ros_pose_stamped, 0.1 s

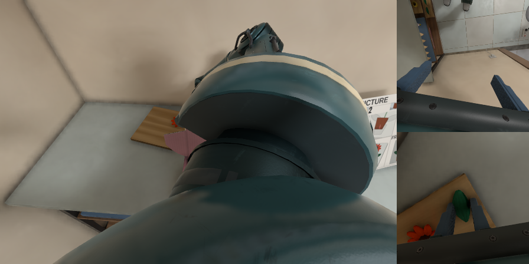R 292 -642 28, 1 -1 -100, -98 19 -1, 28. L 382 168 482, 0 0 -100, 0 100 0, 110. Base. Head -66 48. Camera 61 -72 625, 27 -61 -74, -91 -41 0
right_pose: {position: {x: 0.2921, y: -0.6420, z: 0.0280}, orientation: {x: -0.637, y: 0.771, z: -0.005, w: 0.002}}
right_gripper: {position: 0.0276}
left_pose: {position: {x: 0.3815, y: 0.1676, z: 0.4819}, orientation: {x: -0.001, y: 1.000, z: 0.000, w: 0.000}}
left_gripper: {position: 0.1100}
base: {forward: 0.0000, left: 0.0000, turn_left: 0.000}
head: {pan: -1.151, tilt: 0.837}

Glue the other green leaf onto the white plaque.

right_pose: {position: {x: 0.2922, y: -0.6419, z: 0.0281}, orientation: {x: -0.637, y: 0.771, z: -0.006, w: 0.002}}
right_gripper: {position: 0.0178}
left_pose: {position: {x: 0.3816, y: 0.1678, z: 0.4819}, orientation: {x: -0.001, y: 1.000, z: -0.001, w: 0.000}}
base: {forward: -0.0001, left: 0.0002, turn_left: 0.000}
head: {pan: -1.149, tilt: 0.837}
